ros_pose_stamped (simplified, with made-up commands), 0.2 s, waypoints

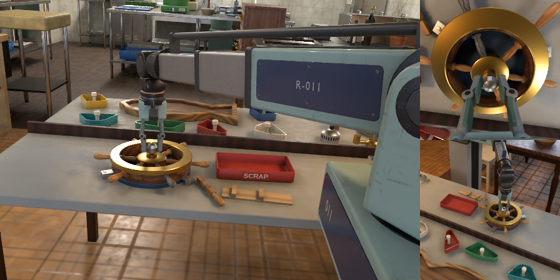R 501 -634 77, 0 0 -100, 96 28 0, 30. Base. Camera 288 393 500, 5 -93 -36, -100 -7 7
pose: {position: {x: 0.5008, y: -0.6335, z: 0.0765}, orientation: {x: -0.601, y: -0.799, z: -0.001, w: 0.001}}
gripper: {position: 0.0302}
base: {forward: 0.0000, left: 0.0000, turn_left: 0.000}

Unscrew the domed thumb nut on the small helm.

pose: {position: {x: 0.5004, y: -0.6343, z: 0.0764}, orientation: {x: -0.605, y: -0.796, z: -0.001, w: 0.001}}
gripper: {position: 0.0414}
base: {forward: -0.0001, left: 0.0000, turn_left: 0.000}
